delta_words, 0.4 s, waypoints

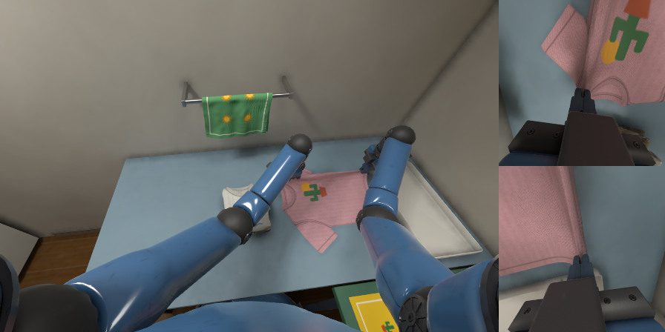R 495 665 505, -2 99 14, -12 -14 98, 4. L 156 665 466, -2 99 14, 12 14 -98, 4. Base. Head 0 52. Camera 731, 0 78 62, 100 0 0

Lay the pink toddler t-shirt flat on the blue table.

R right 2 up 121 near 16 tipaway 27 tipleft 3 close 4 L right 2 up 121 near 15 tipaway 27 tipleft 3 close 1 B500500500 E500501
